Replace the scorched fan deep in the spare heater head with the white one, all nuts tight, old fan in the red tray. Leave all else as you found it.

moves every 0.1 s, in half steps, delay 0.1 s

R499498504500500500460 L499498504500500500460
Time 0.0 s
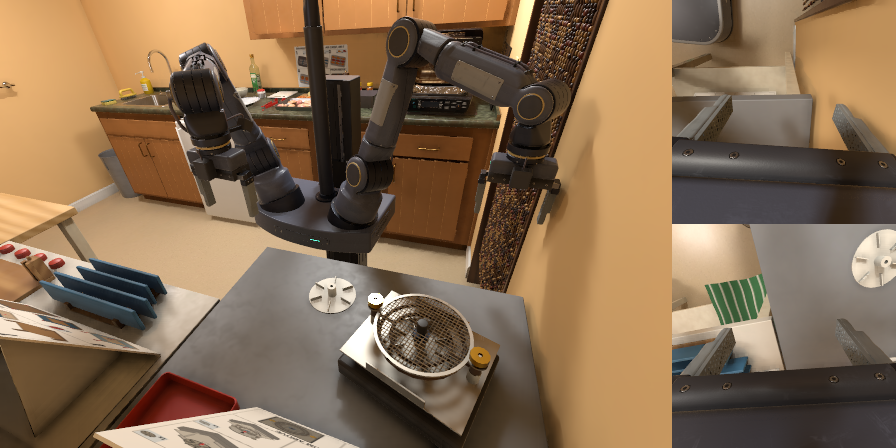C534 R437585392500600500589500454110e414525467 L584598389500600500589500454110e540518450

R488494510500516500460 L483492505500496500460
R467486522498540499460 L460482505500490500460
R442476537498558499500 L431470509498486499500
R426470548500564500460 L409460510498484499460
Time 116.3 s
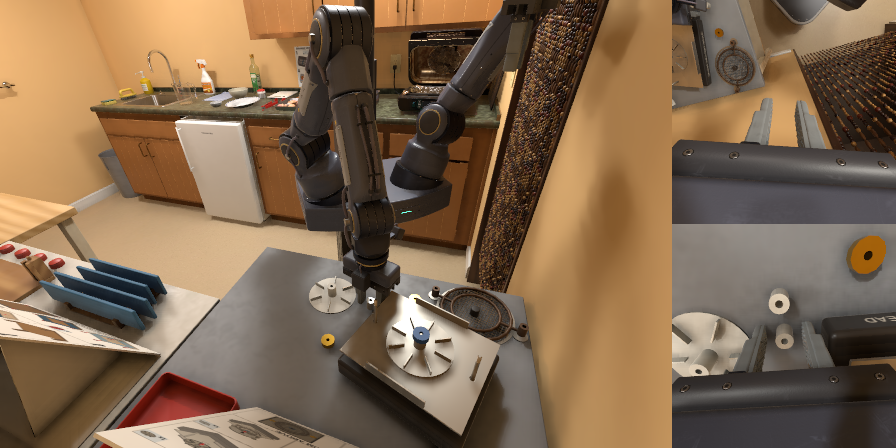C534 R508638367500600500576500435038e499511405 L576528404500600500565500576024e610499467

R500464500
R500436502
R498410502
R502396496500510500500e483456562
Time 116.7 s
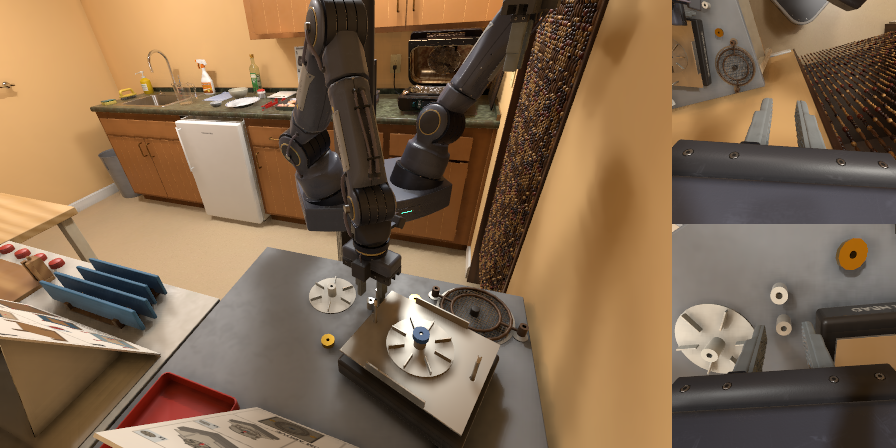C534 R508629367500600500576500435038e497507410 L576528404500600500565500576024e610499467

R506394483500530500500
R516408464500554500500
R525422439500574500500
R533446420500584500500
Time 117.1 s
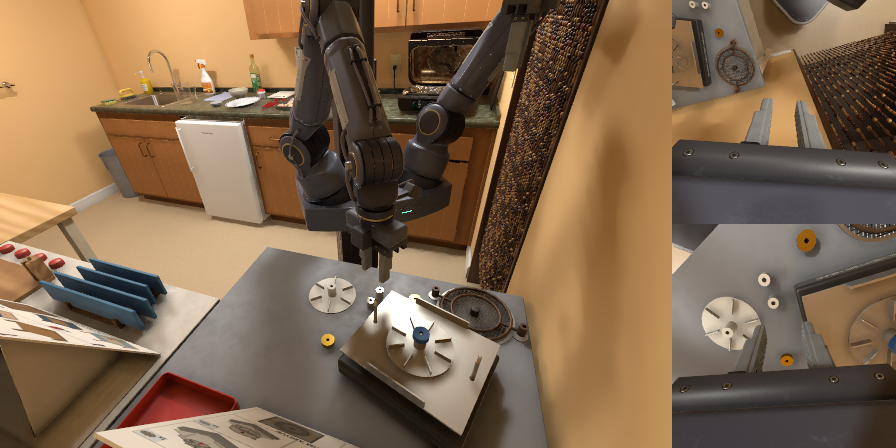C534 R511608361500600499556499417038e495500421 L576528404500600500565500576024e610499467

R539468407500588500500
R541486403500588500500
R541496403500586500500
R536498413500588498500
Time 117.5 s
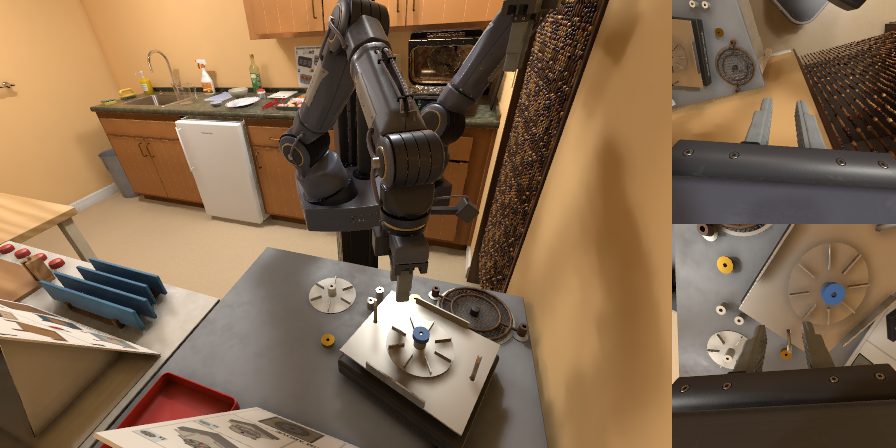C534 R519602342500600500496500400038e507509414 L576528404500600500565500576024e610499467

R530500430500590498500
R519500455498570498500
R508500481498534500500
hold
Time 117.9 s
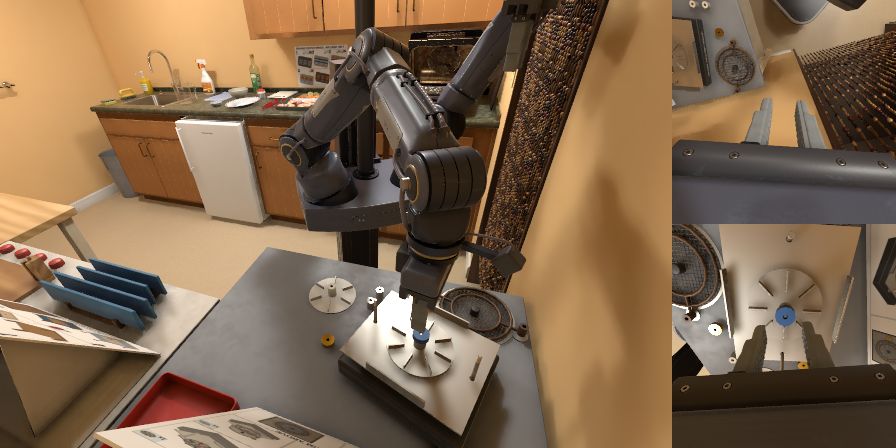C534 R525602329500600500444500417038e514522404 L576528404500600500565500576024e610499468

hold
hold
hold
R498516502
R498534502
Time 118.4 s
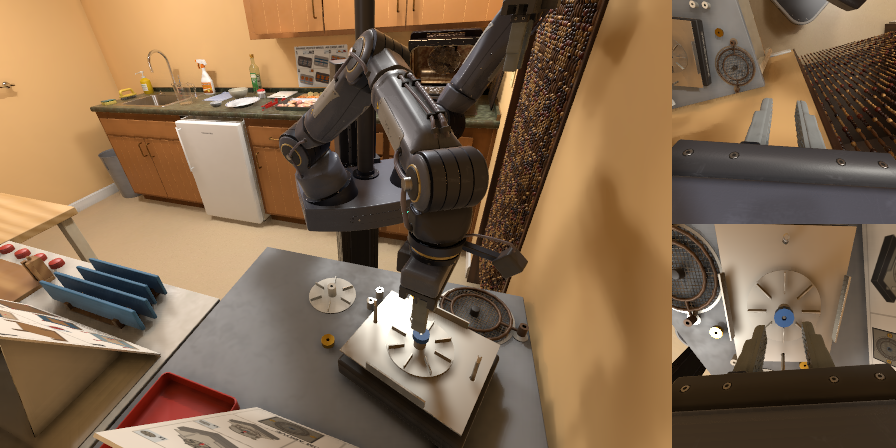C534 R525602328500600500444500417038e514522404 L576528404500600500565500576024e610499467

R498548502
R498546500
R496538502
R498524502
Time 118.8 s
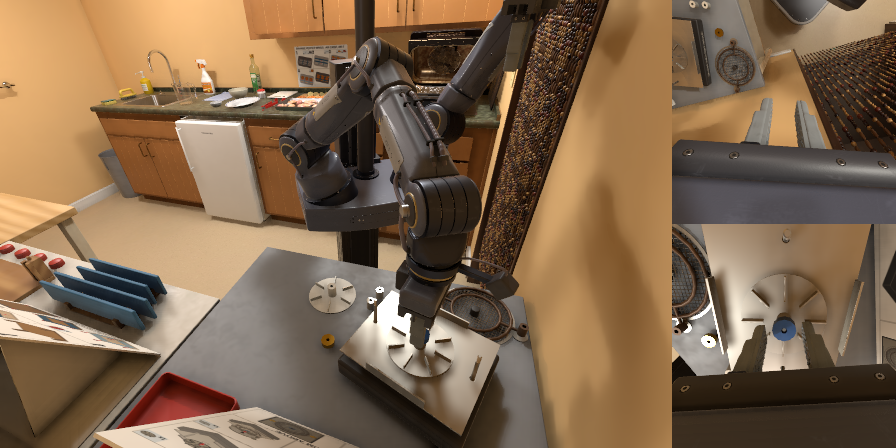C534 R525612328500600500444500417038e516525402 L576528404500600500565500576024e610499467

R498512502
hold
hold
R500498502500502500462
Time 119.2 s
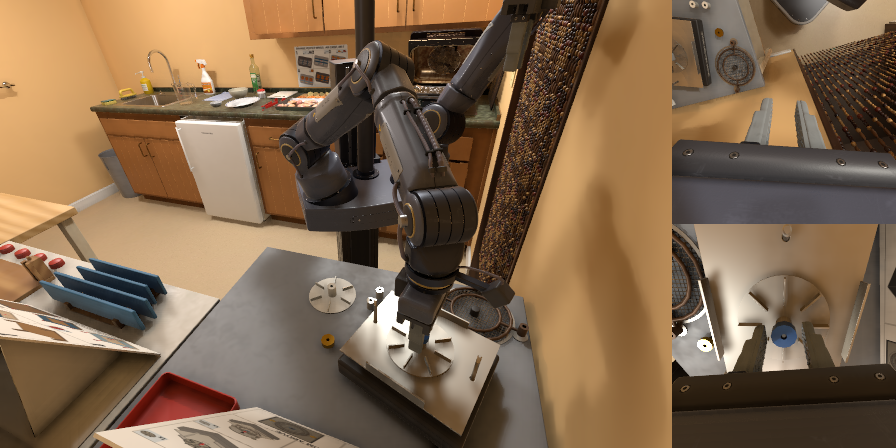C534 R524614328500600500444500417038e516527401 L576528404500600500565500576024e610499467

hold
hold
hold
R498498502
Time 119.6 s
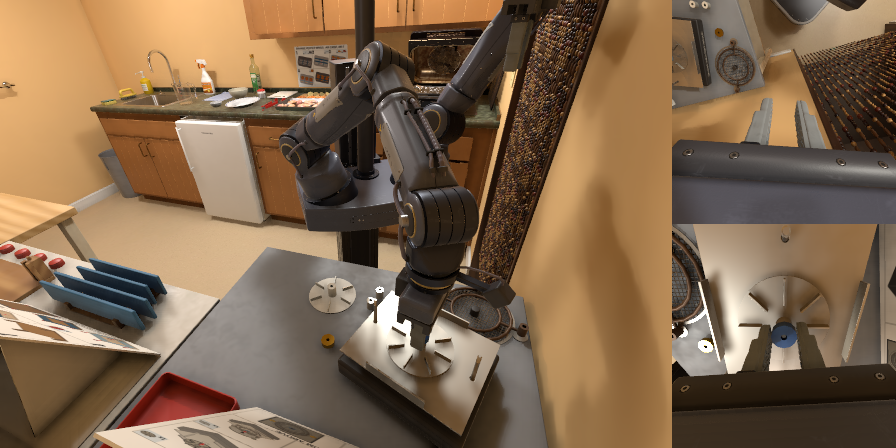C534 R525614328500600500443500418026e516527401 L576528404500600500565500576024e610499467

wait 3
R498498502500470498500
R498498502500440500500
R498498502500414500500
R498498502500394500500
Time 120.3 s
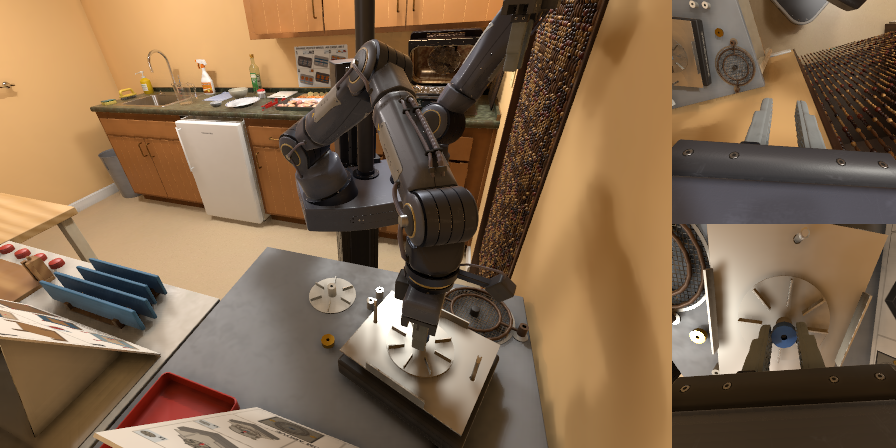C534 R525614328500600500461500408026e515526401 L576528404500600500565500576024e610499468

R498498502500386500500e477492489
R498498500500386500500
R498498500500386500500
R498498500500384500500
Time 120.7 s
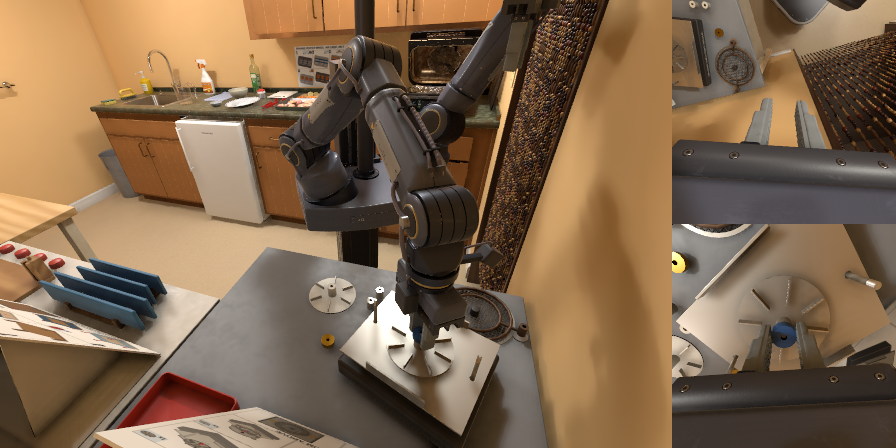C534 R525614329500600500537500407026e510524399 L576528404500600500565500576024e610499468

R498498500500386500500
R498498500500384500500
R498498500500386500500
R498498500500386500500
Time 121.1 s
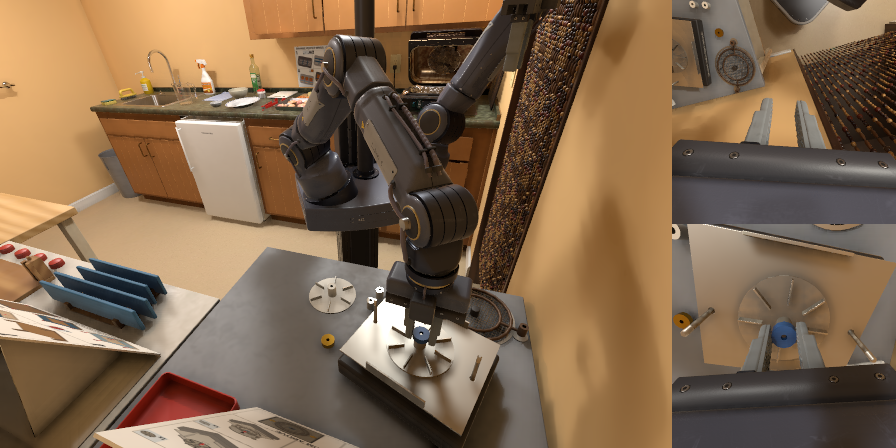C534 R525614329500600500594500466026e503522397 L576528404500600500565500576024e610499468

R498498500500386500500
R500498500500386500500
R500498500498384500500e481504490
R500498500498384500500
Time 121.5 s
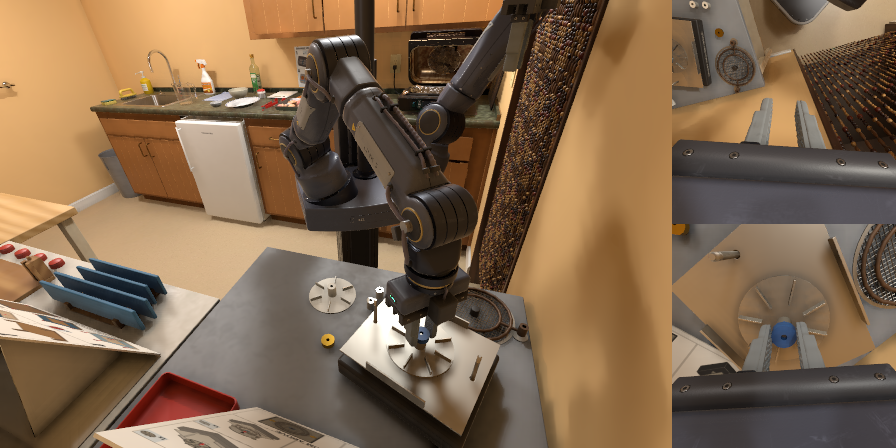C534 R524614329500600500589500546026e496522394 L576528404500600500565500576024e610499467

R500498500498384500500
R500498500498384500500
R500498500498386500500
R500498500498386500500
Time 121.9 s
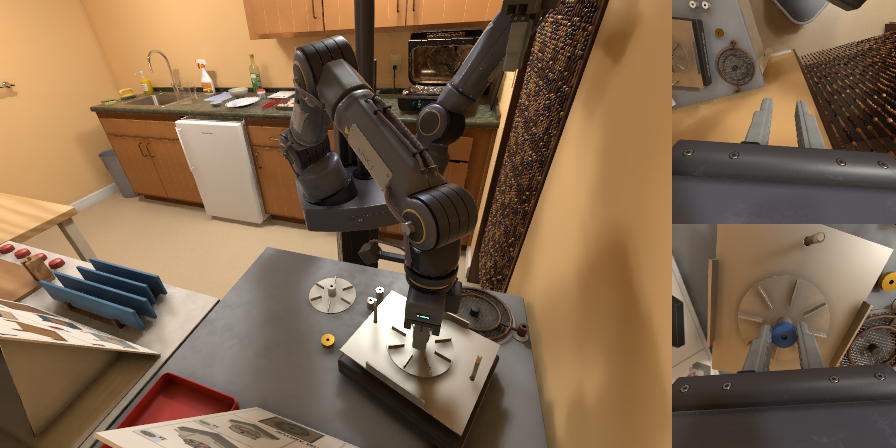C534 R524614329500600500525500597026e491522392 L576528404500600500565500576024e610499467

R500498502498382500500
R500498502498388500500
R500498502498402500500
R500498502500426498500
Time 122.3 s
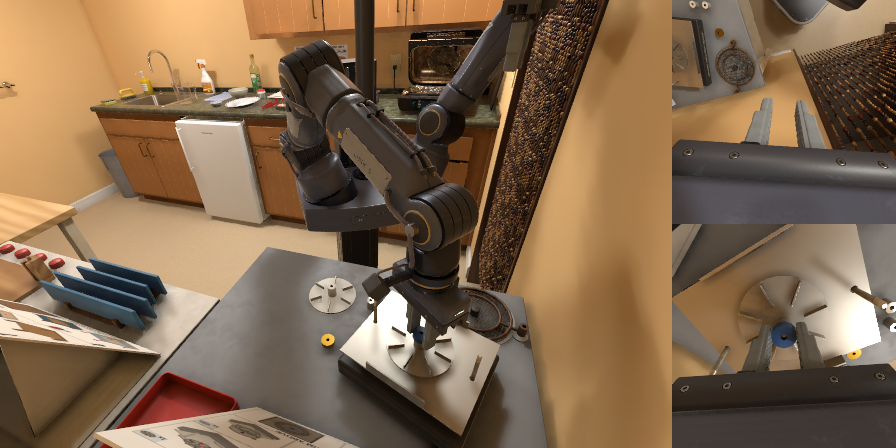C534 R524614328500600500445500583026e486524389 L576528404500600500565500576024e610499467

R500498502500456498500
hold
hold
hold
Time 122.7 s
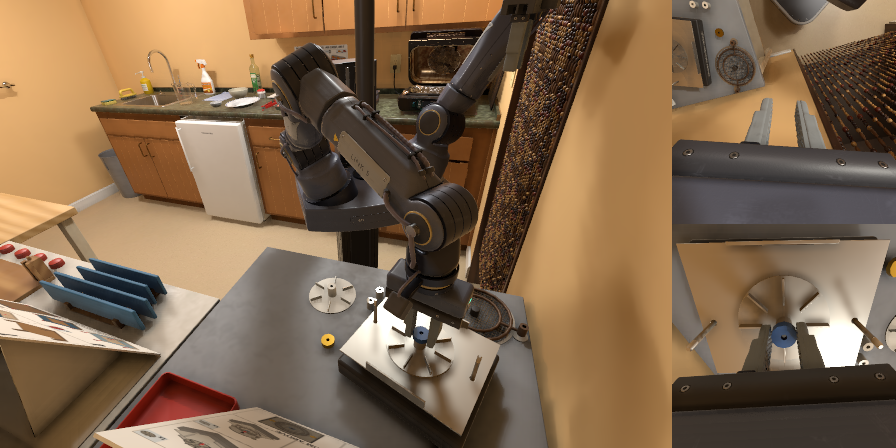C534 R524614328500600500419500559026e483525388 L576528404500600500565500576024e610499468

R500498502498500500510
R500498502498500500508
hold
hold
hold
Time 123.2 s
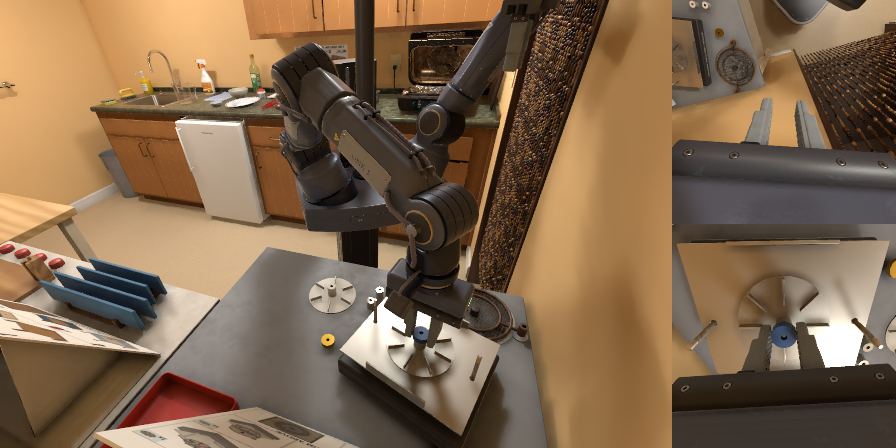C534 R524614328499600500419500559027e484525388 L576528404500600500565500576024e610499467

hold
R498498502500520498500
R498498502500554498500
R498498502500586500500
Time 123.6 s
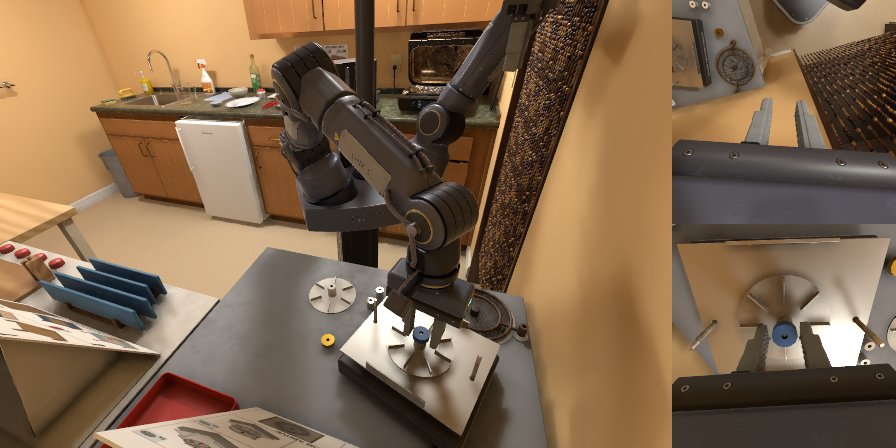C534 R525614328500600499422501563034e484524389 L576528404500600500565500576024e610499467

R498498502502604500500
R498498502500610500500
R498500500500614500500
R500500502500618500500e534496512
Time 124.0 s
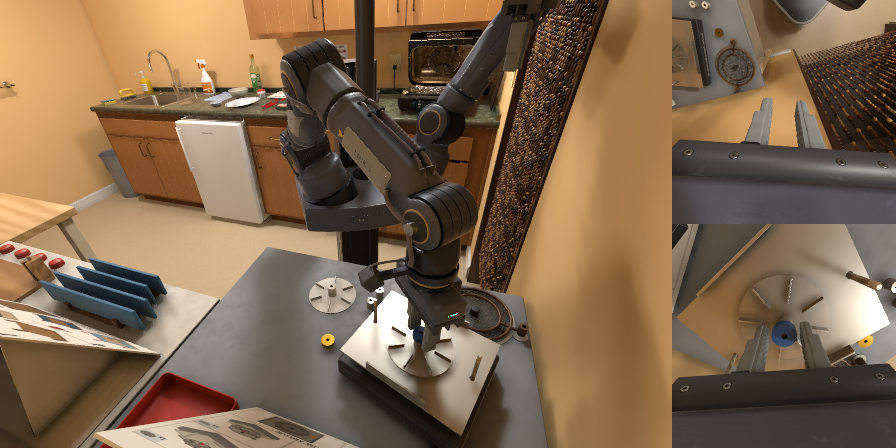C534 R524614328500600500480500598034e488523390 L576528404500600500565500576024e610499467

R500498502500616498500
R498498502500616500500
R498498502500614500500
R498498502500612500500
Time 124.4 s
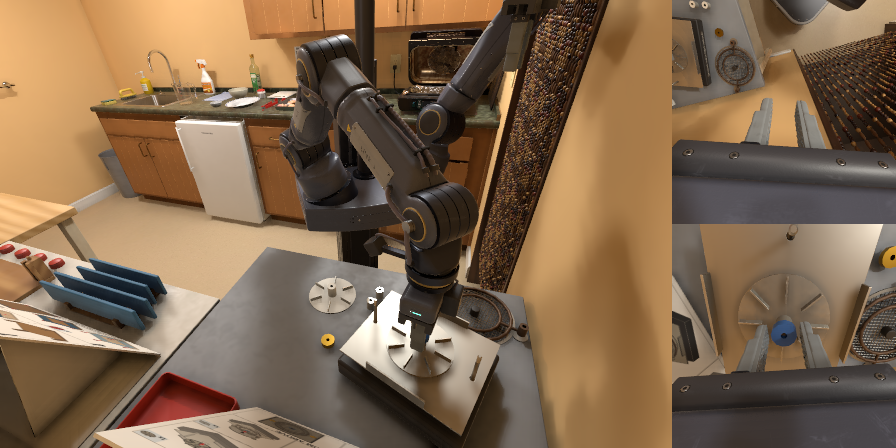C534 R524614328500600500561500579034e494522393 L576528404500600500565500576024e610499467

R498498502500616498500
R498500502500614498500
R500500502500614500500
R498498502500614500500
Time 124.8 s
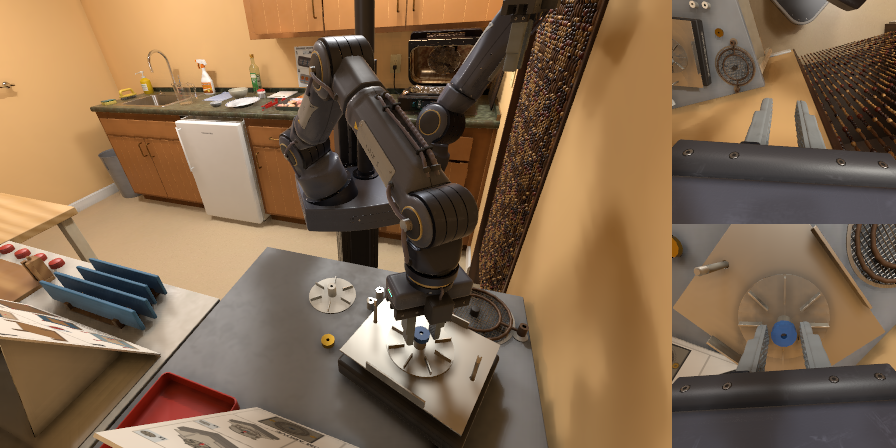C534 R525614328500600499600500509034e499522395 L576528404500600500565500576024e610499467

R498498502500614498500e536508512
R498498502500614498500
R498500502500614500500
R498498500500614500500
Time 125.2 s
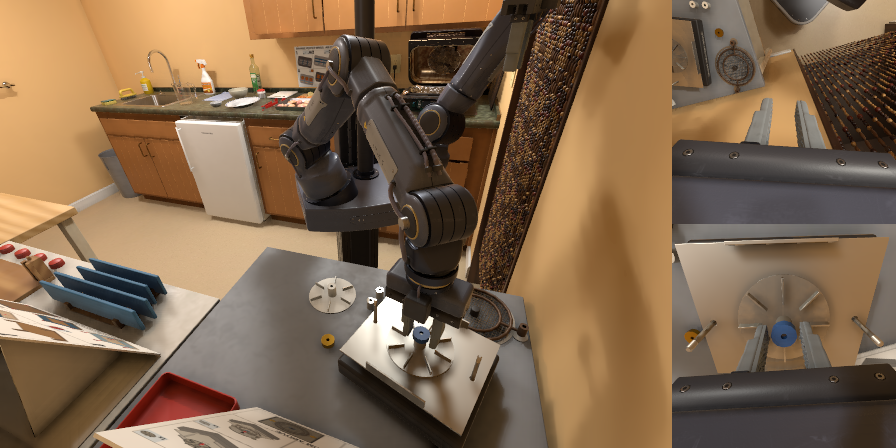C534 R525614329500600500573500432034e506523398 L576528404500600500565500576024e610499467

R500498502500612500500
R498498502500616498500
R498498502500614498500
R498500502500616500500
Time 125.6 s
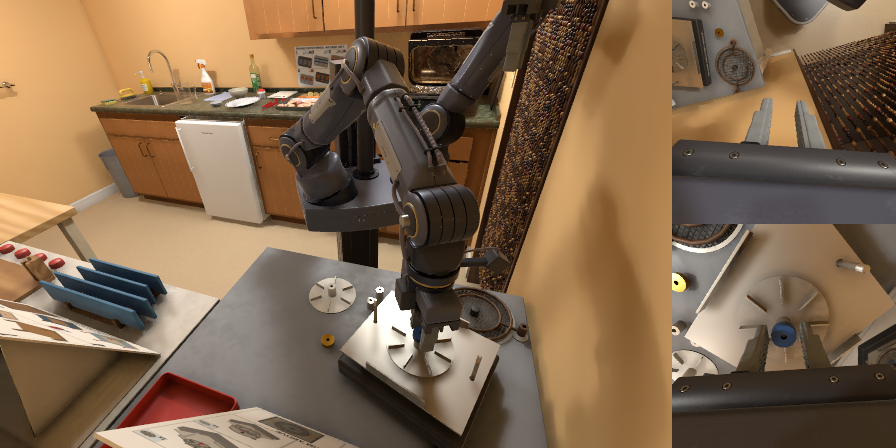C534 R525614328500600500500500400034e512525400 L576528404500600500565500576024e610499467

R500498502500614500500
R498500502500608500500
R498498500500600500500
R498500500500572500500
